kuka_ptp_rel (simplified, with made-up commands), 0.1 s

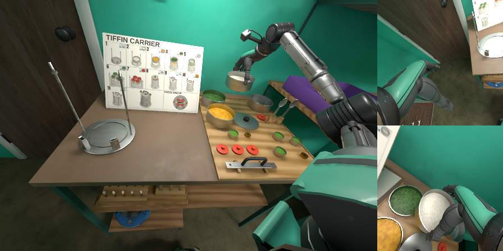R joints 95 80 -57 71 69 -76 17, 551 -635 179, 0 0 -100, 87 -49 0, 96, tips 16 -21 118, 22 116 119, 4 115 121, -13 112 119, -28 105 102. L joints 105 72 -53 127 83 -98 51, 459 243 247, 0 0 -100, -100 0 0, 96, tips 15 12 123, 21 -106 124, 4 -106 125, -13 -107 122, -28 -104 102. Torso joints 148. Base. Head -35 29. Camera 186 -53 392, 56 -50 -66, -56 -82 15

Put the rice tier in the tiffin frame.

R: PTP_REL {A1 1.10, A2 -0.93, A3 0.82, A4 2.58, A5 -1.17, A6 -2.97, A7 2.53}
